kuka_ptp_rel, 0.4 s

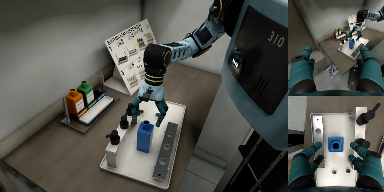R joints -6 47 -26 140 43 -91 73, 300 -154 1015, 10 24 -97, 93 -36 0, 68, tips 19 -42 131, 19 42 131, -19 42 131, -19 -41 131. L joints -28 33 51 130 -63 91 -149, 326 284 1237, 37 -85 -37, -93 -37 -8, 112, tips 19 66 131, 19 -66 131, -19 -66 131, -19 66 131. Torso joints 881. Base. Camera 374 332 1506, -9 -77 -63, -100 7 5

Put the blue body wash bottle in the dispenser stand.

R: PTP_REL {A1 0.13, A2 -0.97, A3 -1.86, A4 -2.10, A5 -1.83, A6 1.25, A7 -0.64}
